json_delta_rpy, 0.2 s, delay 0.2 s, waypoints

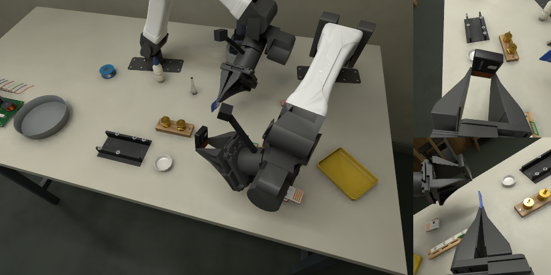R 337 -25 955, 80 -33 -50, -45 -89 -12, 1. L 465 -45 935, -22 -80 -55, -90 39 -20, 34. Camera 755 33 1420, -54 -13 -83, -15 99 -6

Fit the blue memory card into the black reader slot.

{"right": {"position": {"x": 6.8, "y": -5.1, "z": 2.0}, "rotation": {"roll": -1.0, "pitch": -0.4, "yaw": 0.3}, "grip": 0.00}, "left": {"position": {"x": -33.0, "y": -35.4, "z": 2.0}, "rotation": {"roll": -0.1, "pitch": -0.1, "yaw": -5.4}, "grip": 0.32}}
